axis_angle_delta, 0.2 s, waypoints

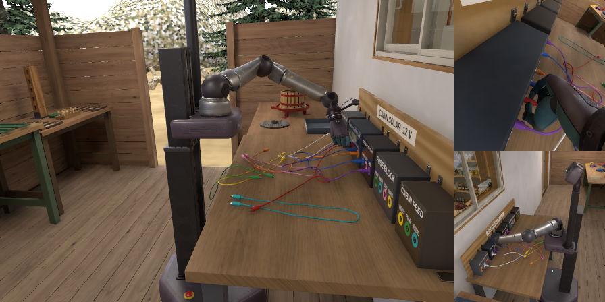R 619 128 845, 30 9 -95, -2 -100 -10, 1, tips 18 35 106, 18 57 108, 6 45 62, -10 43 55, -22 42 51. Base. Camera 315 -1285 1309, -16 94 -32, 99 15 -5

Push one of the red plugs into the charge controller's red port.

position: 0.6 0.1 0.0; rotation: 0.20 -0.17 0.96 0.1; gripper: 0.0; thumb: 0.5 2.6 -1.8; index: 0.6 -2.3 -1.8; middle: 0.0 0.0 0.1; ring: 0.0 0.0 0.1; little: 0.0 0.0 0.0
base: 0.0 0.0 0.0
